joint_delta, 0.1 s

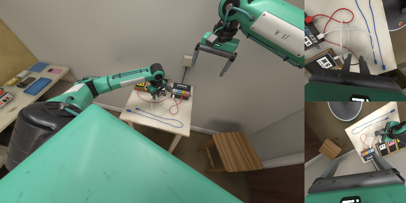R joints 98 7 -80 83 -84 102 -103, 574 67 1211, 0 0 -100, 0 100 0, 110. L joints 40 48 -50 107 60 -97 118, 534 286 911, 1 0 -100, -95 31 -1, 25. Torso joints 727. Camera 118 43 1509, 49 33 -81, 55 -84 0

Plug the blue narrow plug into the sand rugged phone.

L420569542552500535633497
